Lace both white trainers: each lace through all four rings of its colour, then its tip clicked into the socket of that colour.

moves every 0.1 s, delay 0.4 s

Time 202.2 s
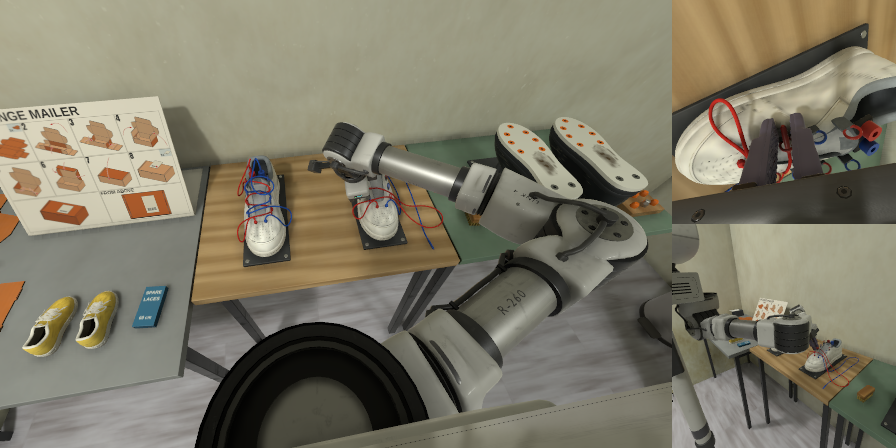C554 R518635370520590539489463592013e577574291 E491554

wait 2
R490499497497495508500
R480497493494490516500e507515488
R474499483490486514500e505513492
R473505472488485508500e500507499
R478512461486488502500e499504501
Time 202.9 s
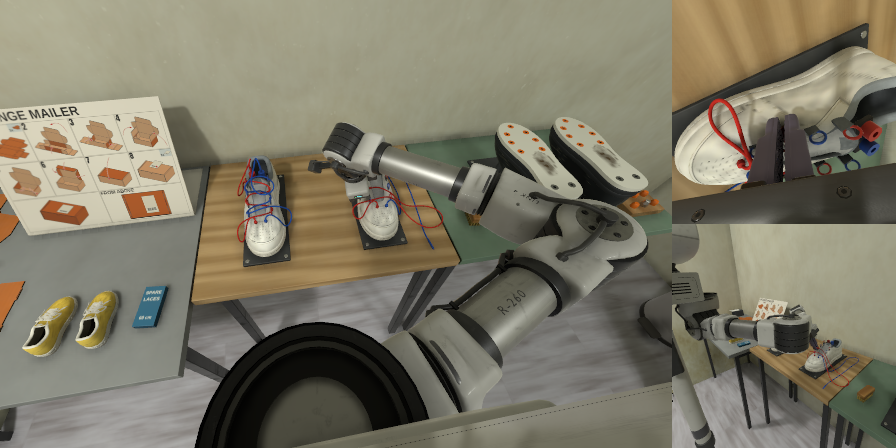C554 R518635369519590539489463592004e577574291 E491554

R487517454486492498500
R497522451487496497500
R503523452488498498500
R505524454489500498500
R504524460490500498500
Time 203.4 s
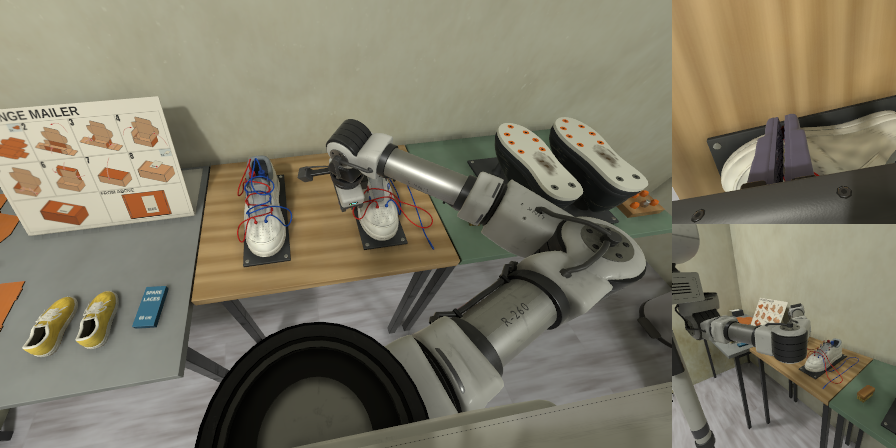C554 R506638356497598521473479594004e578580288 E491554

R499521485493500499500
R493518511
R493516519
R495513514501500500514
R498508507
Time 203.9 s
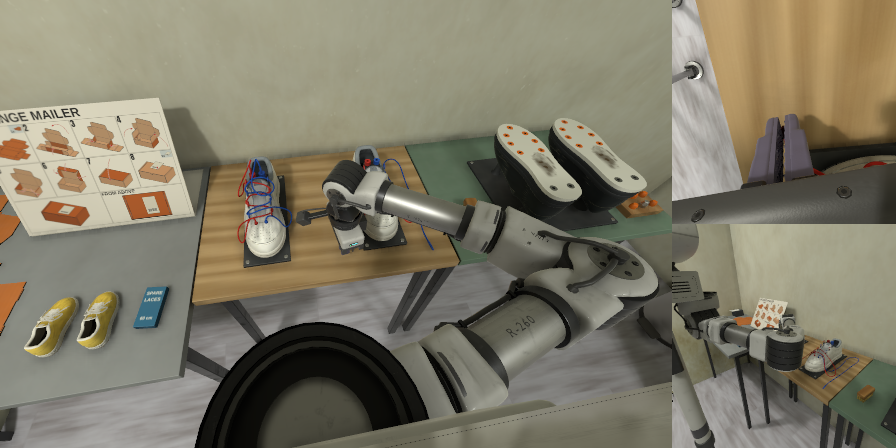C554 R506650333500600501469499595004e581582282 E491554

hold
hold
R501500501
R504496502
R509492504e503499495
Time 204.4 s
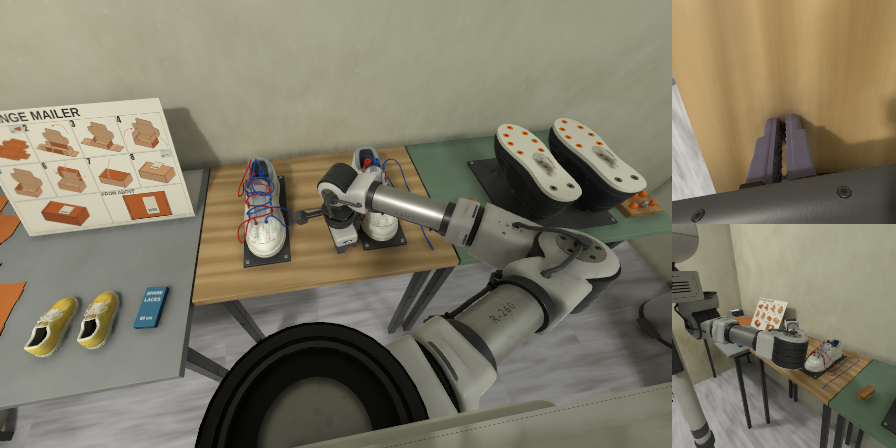C554 R504657339500600500470500595014e577586288 E491554

R514493507
R517497509
R512499507
R505500503
hold
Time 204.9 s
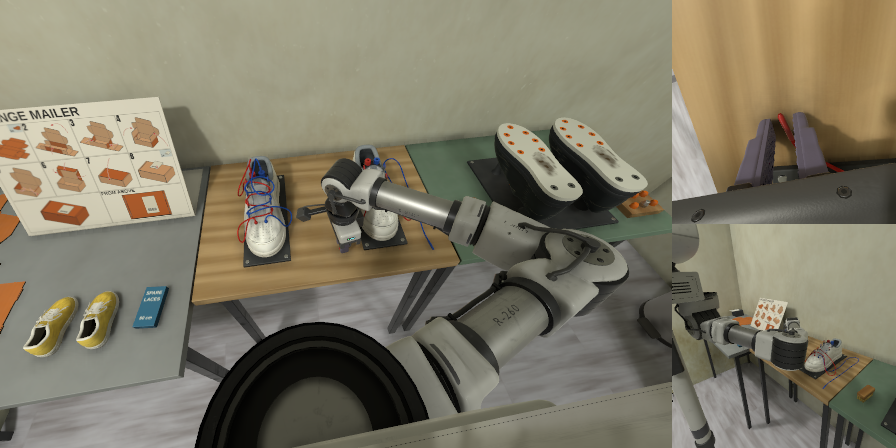C554 R506654340500600500470500595018e578584287 E491554

hold
hold
hold
hold
R499507500499487500500
